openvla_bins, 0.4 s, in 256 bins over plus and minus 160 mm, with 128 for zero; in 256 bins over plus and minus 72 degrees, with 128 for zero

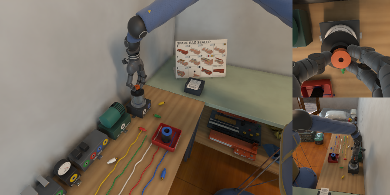R -55 -67 900, 5 76 65, 61 -54 58, 22, tips 0 -26 176, 15 19 178, -15 18 178. Camera 725, -5 -76 -64

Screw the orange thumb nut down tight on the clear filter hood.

128 127 129 131 191 181 12 128 128 128 128 128 128 128 128 128
